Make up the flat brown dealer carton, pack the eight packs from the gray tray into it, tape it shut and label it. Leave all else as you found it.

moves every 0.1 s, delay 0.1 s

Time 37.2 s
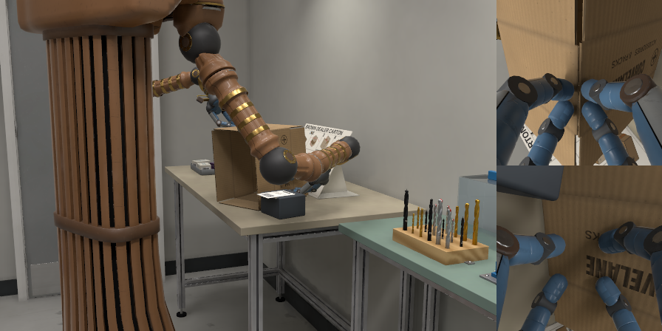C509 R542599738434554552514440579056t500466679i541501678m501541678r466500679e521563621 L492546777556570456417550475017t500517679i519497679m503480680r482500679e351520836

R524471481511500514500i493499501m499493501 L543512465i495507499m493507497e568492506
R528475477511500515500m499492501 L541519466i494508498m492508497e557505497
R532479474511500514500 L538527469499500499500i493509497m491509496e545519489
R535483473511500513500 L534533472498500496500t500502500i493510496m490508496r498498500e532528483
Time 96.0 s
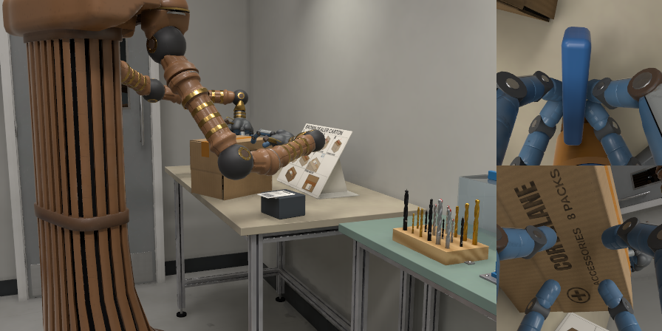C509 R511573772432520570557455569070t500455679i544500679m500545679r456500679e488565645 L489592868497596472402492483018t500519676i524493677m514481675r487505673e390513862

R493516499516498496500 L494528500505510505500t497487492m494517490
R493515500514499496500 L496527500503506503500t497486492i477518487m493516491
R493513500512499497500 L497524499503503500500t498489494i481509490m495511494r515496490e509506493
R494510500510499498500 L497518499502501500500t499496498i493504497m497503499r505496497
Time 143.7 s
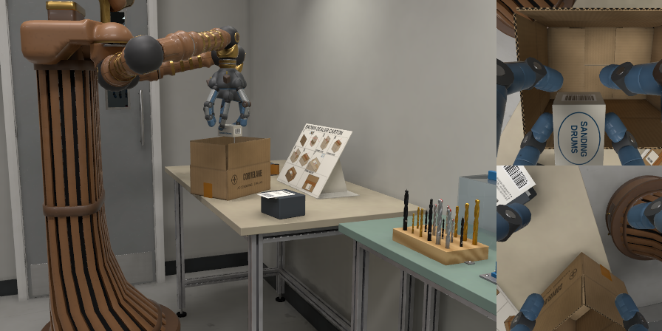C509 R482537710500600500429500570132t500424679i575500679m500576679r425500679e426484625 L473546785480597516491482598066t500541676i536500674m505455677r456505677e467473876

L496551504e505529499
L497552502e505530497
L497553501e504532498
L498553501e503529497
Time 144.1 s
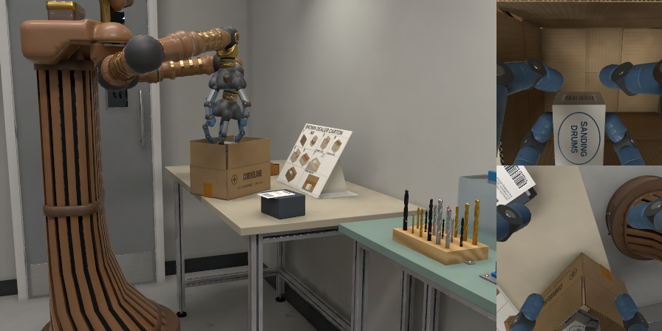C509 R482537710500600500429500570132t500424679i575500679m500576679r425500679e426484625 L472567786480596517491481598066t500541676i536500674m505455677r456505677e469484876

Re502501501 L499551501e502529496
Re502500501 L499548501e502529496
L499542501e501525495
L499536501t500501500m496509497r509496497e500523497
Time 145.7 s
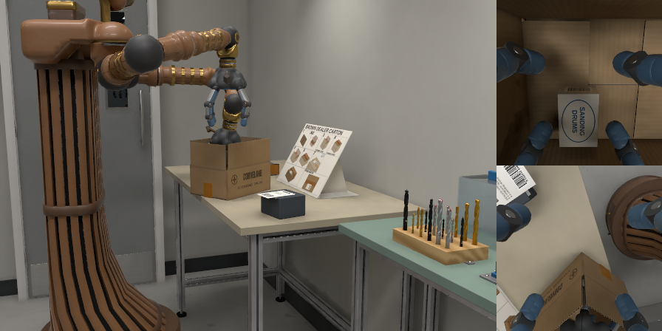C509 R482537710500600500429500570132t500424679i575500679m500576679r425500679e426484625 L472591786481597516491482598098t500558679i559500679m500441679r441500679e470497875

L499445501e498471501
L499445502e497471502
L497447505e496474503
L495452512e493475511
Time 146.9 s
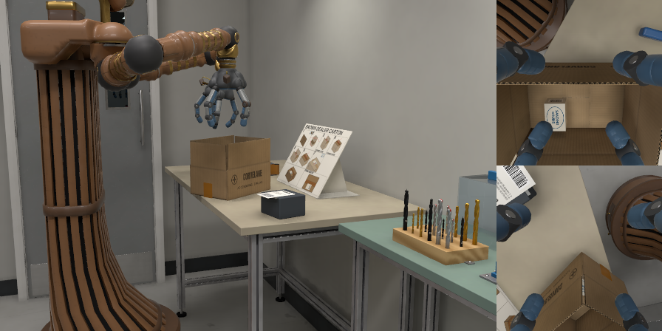C509 R482537710500600500429500570132t500424679i575500679m500576679r425500679e426484625 L463546816481597516491482598098t500558679i559500679m500441679r441500679e453471906

L483501553e464503543
L484501548e465503537
L486500540e469503530
L490500530e477502520
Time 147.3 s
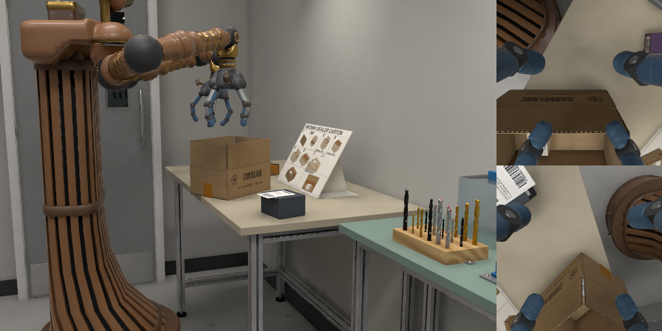C509 R482537710500600500429500570132t500424679i575500679m500576679r425500679e425484625 L456546838481597515491483598098t500558679i559500679m500441679r441500679e437472926

L494500520
L496500510
hold
hold
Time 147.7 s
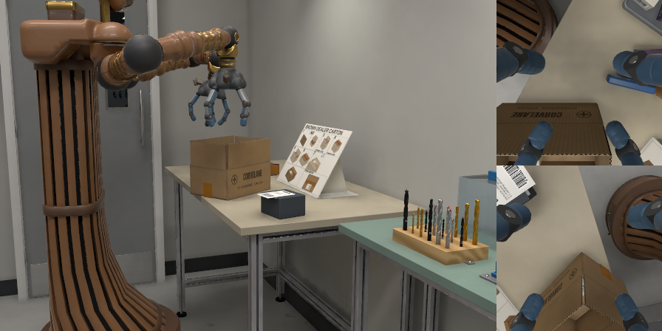C509 R482537710500600500429500570132t500424679i575500679m500576679r425500679e426484625 L453546848480597516491482598098t500558679i559500679m500441679r441500679e428472933

hold
L497502525500491499500
L496503549500482498500e450504535
L494504559499479497500e440503535
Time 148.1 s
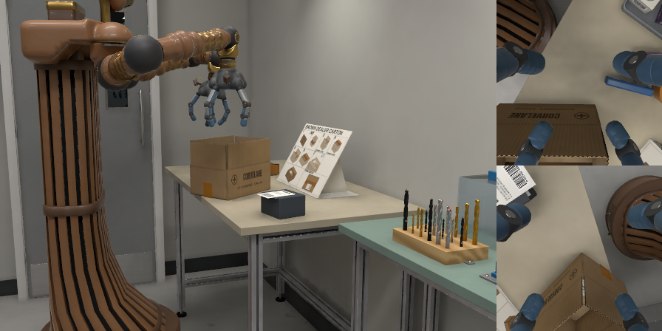C509 R483538710500600500429500570132t500424679i575500679m500576679r425500679e426484625 L454546851480597515486482597098t500558679i559500679m500441679r441500679e425473936

L494504558499479497500e441506530
L495504556500479497500e444507524
L496504555500479498500e446505519
L496504554500480499500e451505514
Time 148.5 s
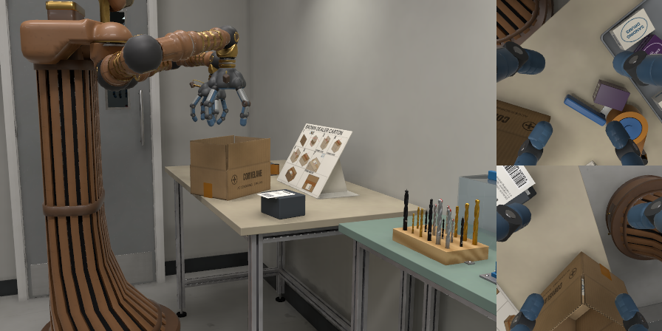C509 R482537711500600500429500570132t500424679i575500679m500576679r425500679e425484625 L452548877480598507454485588098t500558679i559500679m500441679r441500679e397475950

L496503555500480499500e453505511
L495503555501479499500e457505508
L495504555501479499500e462504505
L496504550500481500500e470504503
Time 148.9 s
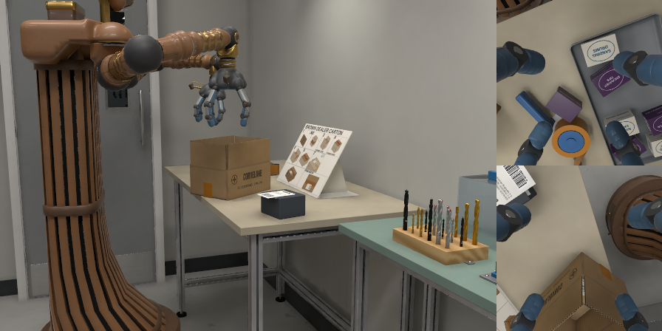C509 R482537710500600500429500570132t500424679i575500679m500576679r425500679e426484625 L450550901481598500429486569098t500558679i559500679m500441679r441500679e375478956

L496503544500483500500e476504502
L497502535501487500500e484502501
L498501526501490500500e492501500
L499500514
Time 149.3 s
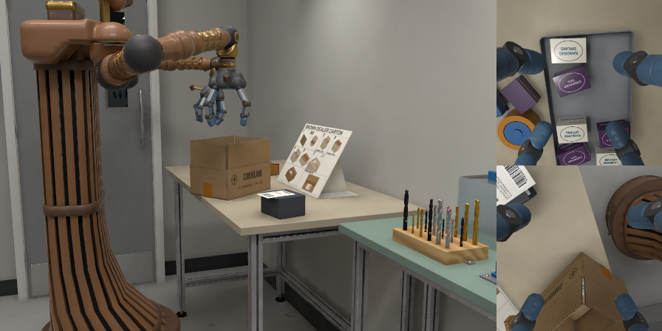C509 R482537711500600500429500570132t500424679i575500679m500576679r425500679e426484625 L449552921481598494413487548098t500558679i559500679m500441679r441500679e363479957

hold
L499499499501500500500
hold
L500502496500499500500
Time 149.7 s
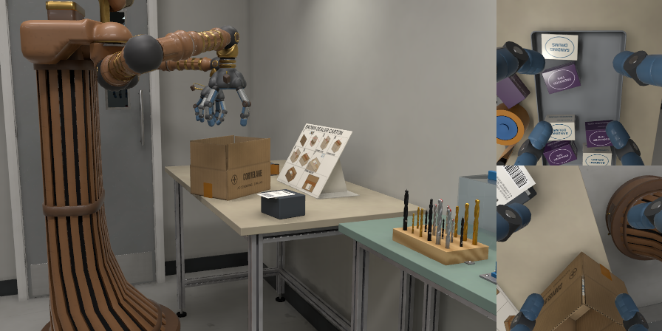C509 R482537711500600500429500570132t500424679i575500679m500576679r425500679e426484625 L449552924481598493411486544098t500558679i559500679m500441679r441500679e361480957

L508514483499494501500
L516526468498489501500
L520532461498487502500e535517500
L520533460498486502500e534518499
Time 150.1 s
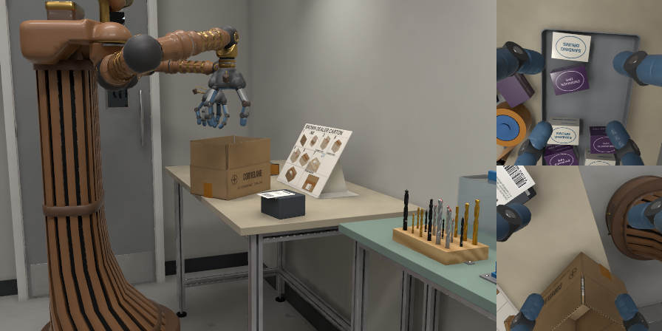C509 R482537711500600500429500570132t500424679i575500679m500576679r425500679e426484625 L453558917481598490408486536098t500558679i559500679m500441679r441500679e367484957

L519532461498487502500e533521498
L518532461497487502500e534524496
L518532461497486502500e533526495
L519532461497486502500e533525493
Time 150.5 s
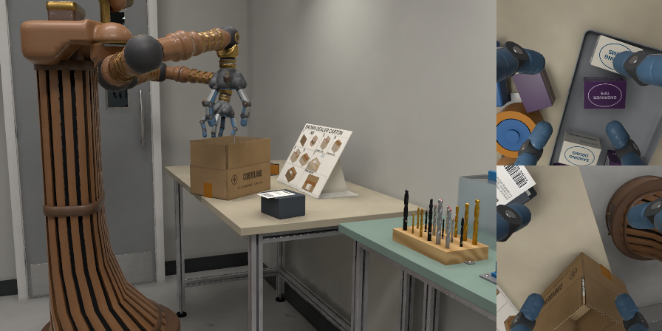C509 R482537711500600500429500570132t500424679i575500679m500576679r425500679e426484625 L462573900479596483403482517098t500558679i559500679m500441679r441500679e382492956

L518531463498488502500
L517528467498489502500
L514523472498490502500
L509518478498492501500
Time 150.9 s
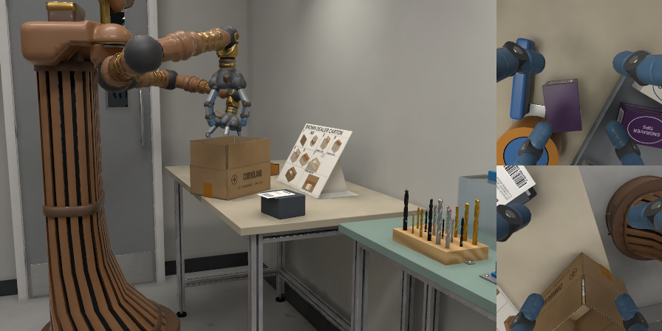C509 R482537711500600500429500570132t500424679i575500679m500576679r425500679e426485625 L470587883478595476403477498098t500558679i559500679m500441679r441500679e396503952

L504509488499496500500
hold
hold
hold
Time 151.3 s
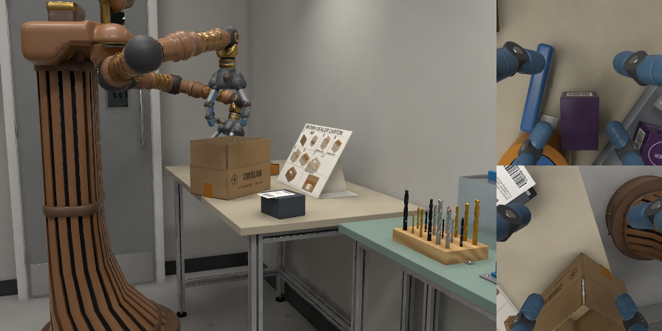C509 R482537710500600500429500570132t500424679i575500679m500576679r425500679e426485625 L473592877479594473403476492098t500558679i559500679m500441679r441500679e401507951

L500515501
L501530501t500498500i497500500m500502500r503500500
L500533500t500492500i491500500m500508500r508500500
L499527501t500488500i488500500m500512500r512500500e503513497
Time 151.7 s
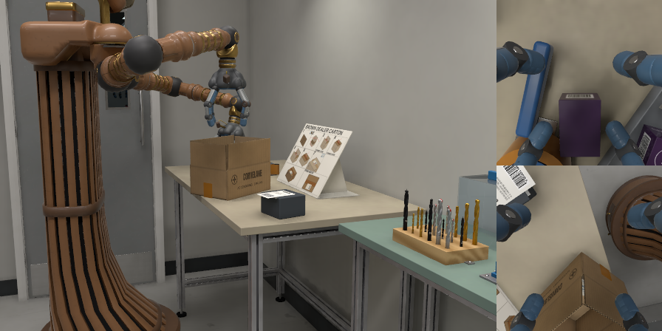C509 R482537710500600500429500570132t500424679i575500679m500576679r425500679e426485625 L473599877479594473403476492097t500558679i558500679m500441679r442500679e401512950

L498515501t500488500i488500500m500511500r512500500
Lt500497500i499500500m500503500r501500500
Lt500501499i498500498m499503498r503499498
Lt500498498i493500497m498508497r509499496
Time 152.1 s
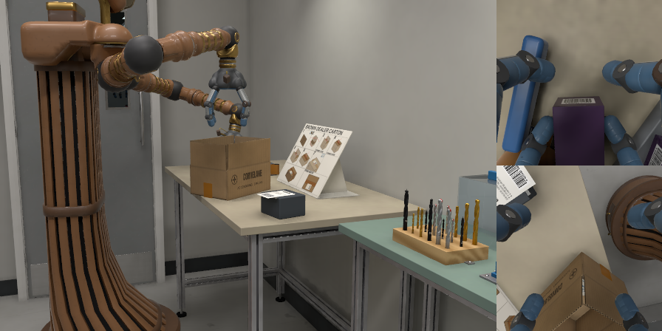C509 R482537711500600500429500570132t500424679i575500679m500576679r425500679e426485625 L473606878479594473403476492076t500545679i546500679m502450679r451501679e401515949

Lt500493497i487500495m499514495r515499495
Lm498513496
Li494500498
Li499500500
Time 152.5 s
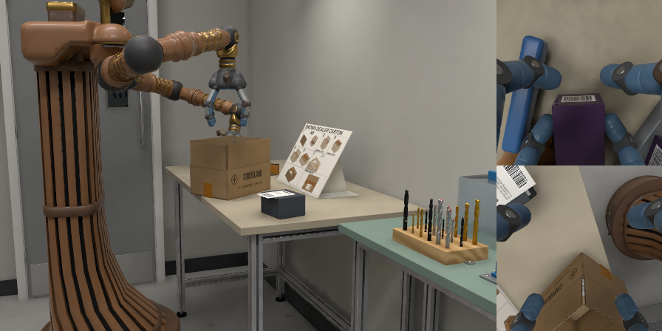C509 R482537711500600500429500570132t500424679i575500679m500576679r425500679e426485625 L473606878479594473403476492067t500541676i536500674m504454677r455505677e401515949

hold
hold
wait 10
L499481499500501500500
L498463497500503499500
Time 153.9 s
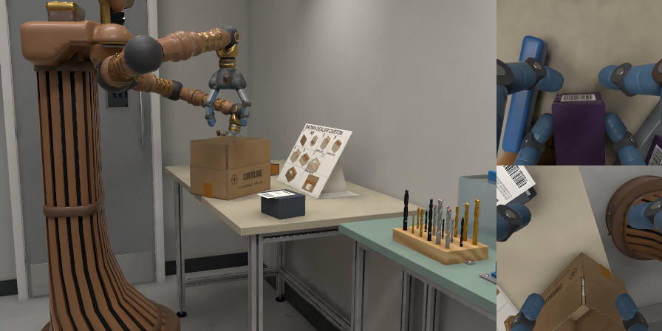C509 R482537710500600500429500570132t500424679i575500679m500576679r425500679e426485625 L473606878479594473403476492066t500540675i535500674m505455677r456505677e401515949

L495453494501508498500e504472502
L492451491501513497500e507470500
L492450486501517496500e508471499
L492449482501520496500e514472496
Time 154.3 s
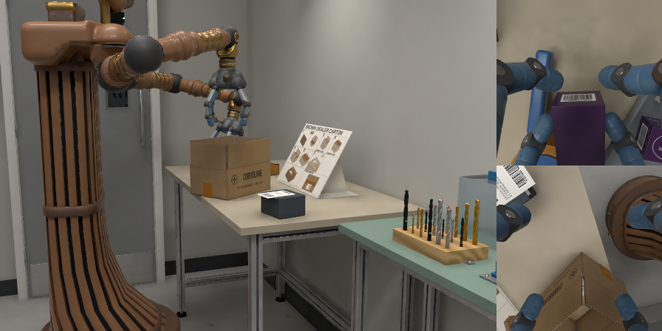C509 R482537711500600500429500570132t500424679i575500679m500576679r425500679e426485625 L472588875479595477402479503066t500540675i535500674m505455677r456506677e401504951

Re502499501 L494449479501523497500e519471492
L497451477501524497500e524472489
L502452476501524497500e529474485
L508453476501525497500e532475482
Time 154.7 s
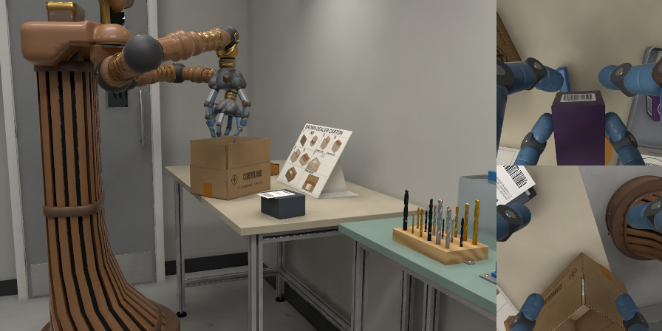C509 R482537710500600500429500570132t500424679i575500679m500576679r425500679e426484625 L469566867479597486407485535066t500540675i535500674m505455677r456506677e408491948

L512459473501525498500e537477477
L515465469502524499500
L517473464502524500500
L517481459501524500500e547490463
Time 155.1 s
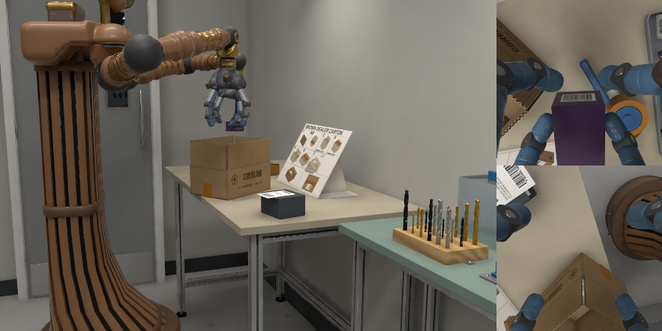C509 R482537710500600500429500570132t500424679i575500679m500576679r425500679e426484625 L474548855479598496426487566066t500540675i535500674m505455677r456506677e423480939

L516489454501524500500e548492457
L515494450501524500500e548498453
L514498448502524501500e544489449
L514501449501523501500e538481446
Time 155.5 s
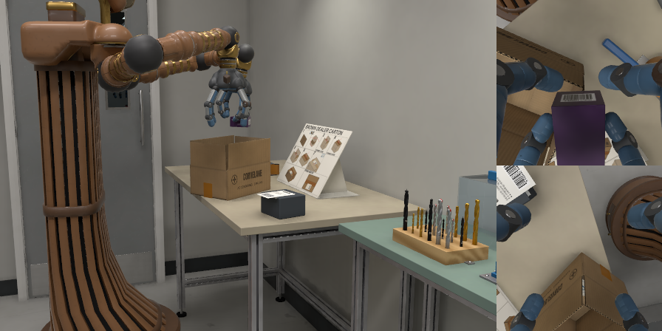C509 R482537710500600500429500570132t500424679i575500679m500576679r425500679e425484625 L482542835478597506456485589066t500540675i535500674m505455677r456506677e443477920

L513507453501519500500e532493452
L511515459500515500500e528508458
L508526469500510500500
L505536478500506500500
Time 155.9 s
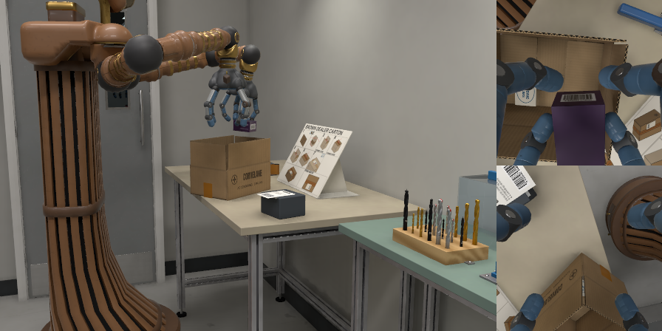C509 R482537710500600500429500570132t500424679i575500679m500576679r425500679e425484625 L488546814479597515485482597066t500540675i535500674m505455677r456506677e458474898

L502545487499503499500e511526487
L500550495e507529494
L499553499e505531497
L498554501e504532497
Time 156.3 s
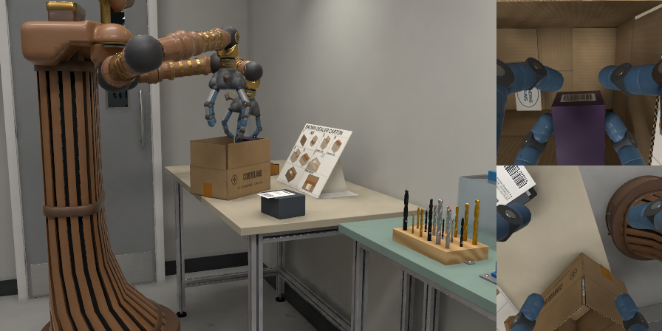C509 R482537710500600500429500570132t500424679i575500679m500576679r425500679e426484625 L490565807479596517492481598066t500540675i535500674m505455677r456506677e464485891

L498553502e503531497
Re502500501 L499551501e502530497
L499546501e501532497
L499540501t500501500m496509497r508496497e499533499
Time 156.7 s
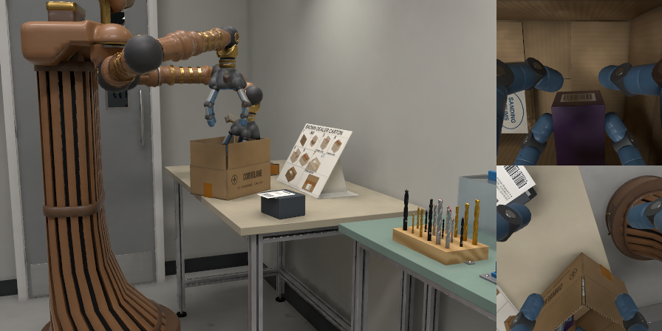C509 R482537710500600500429500570132t500424679i575500679m500576679r425500679e425484625 L490589807479596516491481598066t500540675i535500674m505455677r456506677e465498890

L498533501t500504501i505500502m496504499r503496499
L498525501t500511502i515500503m496495501r494496501
L498514501t500515503i520500504m496489502r487496502
Lt500512502i517500503m496489502r488496502
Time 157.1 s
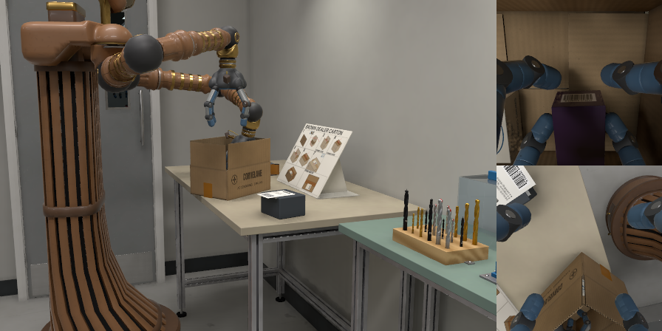C509 R482537710500600500429500570132t500424679i575500679m500576679r425500679e425484625 L490604807479596516491482598072t500545677i541500676m504453677r454505677e465509889

Lm497491501r491496501
Lm499496500r497498500
L499496501t500502500i503500500m500498500r498499500
L499480501i502500500
